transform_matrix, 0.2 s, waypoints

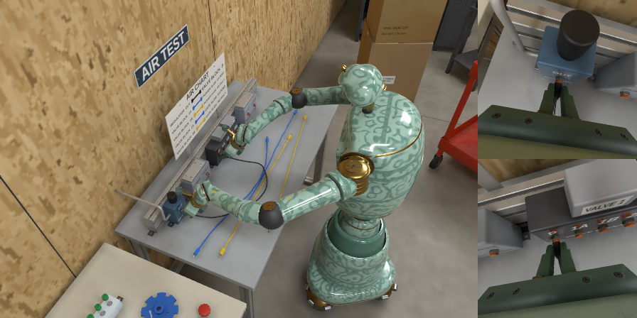R 653 37 63, 55 -5 -83, -8 -100 1, 13. L 680 386 63, 53 -4 -85, -7 -100 0, 13. Base. Camera 75 1181 1358, 28 -63 -72, -93 -35 -6
right matrix: 0.830 -0.083 0.551 0.653 -0.066 -0.997 -0.050 0.037 0.553 0.005 -0.833 0.063; gripper: 0.013
left matrix: 0.844 -0.069 0.532 0.680 -0.057 -0.998 -0.037 0.386 0.534 0.001 -0.846 0.063; gripper: 0.013
base: 0.000 0.000 0.000

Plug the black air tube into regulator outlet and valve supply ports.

right matrix: 0.831 -0.083 0.550 0.651 -0.066 -0.997 -0.050 0.039 0.553 0.005 -0.833 0.065; gripper: 0.029
left matrix: 0.844 -0.069 0.532 0.679 -0.057 -0.998 -0.038 0.385 0.533 0.001 -0.846 0.064; gripper: 0.029
